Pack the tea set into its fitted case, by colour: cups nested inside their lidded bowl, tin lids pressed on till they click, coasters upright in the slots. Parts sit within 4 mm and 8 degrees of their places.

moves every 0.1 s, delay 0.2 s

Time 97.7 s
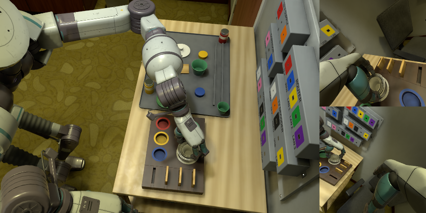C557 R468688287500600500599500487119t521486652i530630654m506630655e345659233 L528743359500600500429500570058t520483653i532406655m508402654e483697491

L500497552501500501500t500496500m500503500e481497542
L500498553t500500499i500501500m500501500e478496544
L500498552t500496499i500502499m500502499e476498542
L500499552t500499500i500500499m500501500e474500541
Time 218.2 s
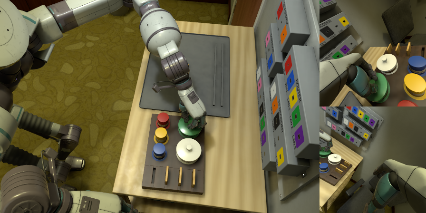C557 R468688287500600500599500487119t521486652i530630654m506630655e345659233 L533743387500600497430502571010t522461653i534433655m509427655e472682514

Lt499496499i500501500m500503499
Lt500501500i500501500m500501500
Li500499500m500499500
hold
Lt500501500i500498500m500499500
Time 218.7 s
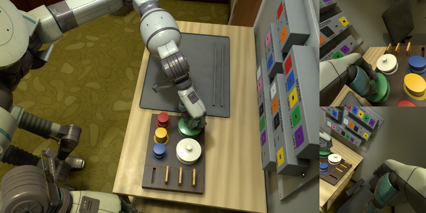C557 R468688287500600500599500487119t521486652i530630654m506630655e345659233 L533743387500600497430502571012t522462653i534433655m509426655e472682514

Li500498500m500499500
Lt500505500i500494500m500494500
Lt500508500i500488500m500490499
Lt499506500i500487500m500493499
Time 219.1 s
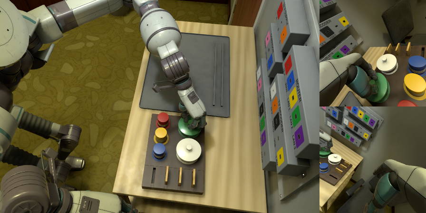C557 R468688287500600500599500487119t521486652i530630654m506630655e345659233 L533743387500600497430502571015t522463653i534431655m509425655e472682514

Lt499502500
Lt500499500
Lt500497500
hold
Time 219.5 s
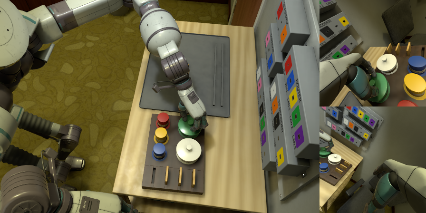C557 R468688287500600500599500487119t521486652i530630654m506630655e345659233 L533743387500600497430502571032t521469654i534418655m509417654e472682514

hold
L500494500
L500488500
L500486500
L500488500
L500492500
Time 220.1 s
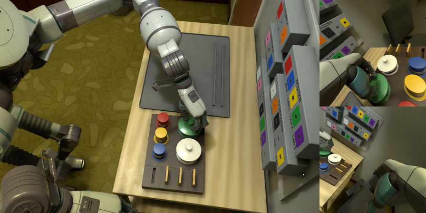C557 R468688287500600500599500487119t521486652i530630654m506630655e345659233 L533740387500600497430502571029t522467654i534417655m509417654e472681514

hold
L500500500
hold
hold
